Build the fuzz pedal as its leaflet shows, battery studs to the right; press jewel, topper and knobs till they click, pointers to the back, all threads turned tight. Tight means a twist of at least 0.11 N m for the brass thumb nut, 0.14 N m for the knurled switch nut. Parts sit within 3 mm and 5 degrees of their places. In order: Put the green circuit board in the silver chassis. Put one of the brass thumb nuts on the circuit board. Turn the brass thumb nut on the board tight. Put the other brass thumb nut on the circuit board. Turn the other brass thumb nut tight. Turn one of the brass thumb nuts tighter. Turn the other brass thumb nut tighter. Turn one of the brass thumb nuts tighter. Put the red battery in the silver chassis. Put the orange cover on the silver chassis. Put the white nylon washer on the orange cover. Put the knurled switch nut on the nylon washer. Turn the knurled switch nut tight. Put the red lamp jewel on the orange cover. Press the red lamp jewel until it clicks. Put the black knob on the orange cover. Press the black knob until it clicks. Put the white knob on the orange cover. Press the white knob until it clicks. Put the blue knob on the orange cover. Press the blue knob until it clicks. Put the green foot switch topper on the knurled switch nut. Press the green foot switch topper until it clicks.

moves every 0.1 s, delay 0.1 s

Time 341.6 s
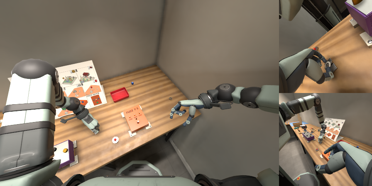C551 R538603295456564438419500558028t513511605i513567605m505536562r492534555e605531260 L431657307500600500419500559008t514476590i515447592m505463556r492466551e429549303 E500552

L501485499
L503478499e500482492
L513474501500499500500
L528475503500497500500
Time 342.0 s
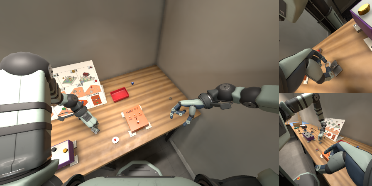C551 R538603295456564438419500558028t513511605i513567605m505536562r492534555e605531260 L434648307500600500419500558008t514476590i515447592m505463556r492465550e430541300 E500552

L540478504500497500500
L546483504500496500500
L549487505500496500500
L550491505500496500500
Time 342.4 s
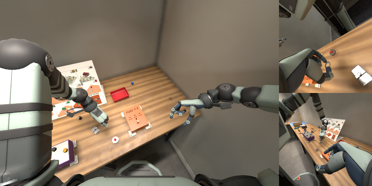C551 R538603295456564438419500558028t513511605i513567605m505536562r492534555e605531260 L453640309499600500416499554008t514476590i515447592m505463556r492465550e439533297 E500552

L549493504500495500500
L549493504500495499500
L550496504500496499500
L549501505500496500500
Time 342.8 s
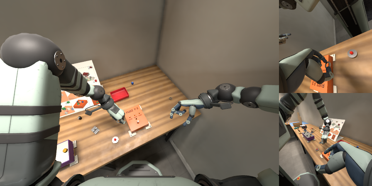C551 R538603295456564438419500558028t513511605i513567605m505536562r492534555e605531260 L478638311499600500412500547008t514476590i515447592m505463556r492465550e449531296 E500552

L545506504500496500500
L538509504500496499500
L530510503500497499500
L521508501501498500500
